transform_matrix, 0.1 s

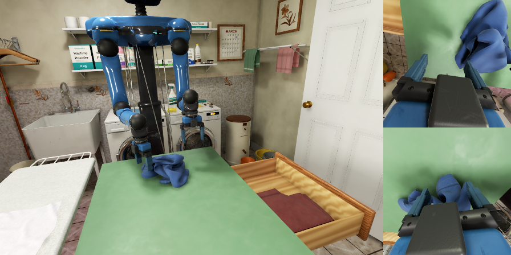R 501 -105 225, 0 0 -100, -89 -45 0, 91. L 477 161 310, 8 0 -100, -1 -100 0, 92. Base. Camera 1389 -111 697, -91 27 -32, 29 95 -4
right matrix: 0.448 -0.894 -0.002 0.501 -0.894 -0.448 0.002 -0.105 -0.003 0.000 -1.000 0.225; gripper: 0.091
left matrix: 0.997 -0.007 0.083 0.477 -0.007 -1.000 -0.005 0.161 0.083 0.004 -0.997 0.310; gripper: 0.092
base: 0.000 0.000 0.000

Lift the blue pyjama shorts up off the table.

right matrix: 0.449 -0.893 -0.001 0.501 -0.893 -0.449 0.003 -0.105 -0.003 0.000 -1.000 0.220
left matrix: 0.997 -0.007 0.083 0.477 -0.007 -1.000 -0.004 0.161 0.083 0.004 -0.997 0.310
